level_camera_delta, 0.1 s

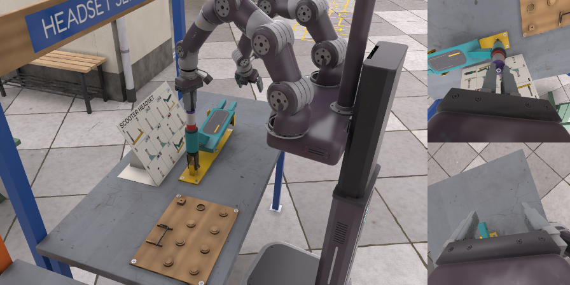R 167 797 1672, 26 84 47, 87 0 -49, 94. L -97 689 1282, -1 100 0, -73 0 -69, 16. Base. Camera 1008, -1 55 83, 100 1 0

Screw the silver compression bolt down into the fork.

R500500500500500500500 L500500500501438500500 B500500500
